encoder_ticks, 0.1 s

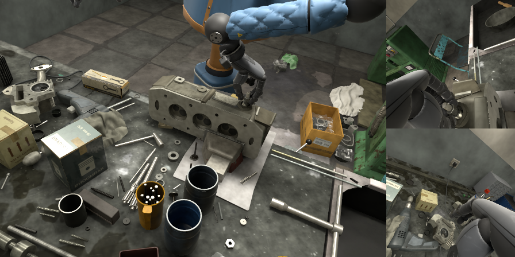R joints 105 0 -104 85 -113 75 -89, 524 79 366, 0 0 -100, 100 0 0, 96, tips 17 -13 122, 29 106 124, 6 107 125, -18 107 121. L joints 59 77 -90 123 82 -102 -153, 221 420 181, 0 0 -100, 92 -39 0, 7, tips 11 -36 121, 25 -64 127, 6 -53 122, -14 -43 56. Torso joints 505. Camera 712 892 647, -42 -61 -68, -87 49 9
3238,2052,866,3014,760,2903,1031,96,17,-13,122,29,106,124,6,107,125,-18,107,121,2720,2920,1028,3448,2986,888,303,7,11,-36,121,25,-64,127,6,-53,122,-14,-43,56,505

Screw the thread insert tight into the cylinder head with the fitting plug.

3238,2051,866,3014,760,2904,1031,96,17,-13,122,29,106,124,6,107,125,-18,107,121,2709,2941,1052,3404,3068,935,394,16,13,-30,122,25,-68,125,6,-64,123,-14,-42,60,505
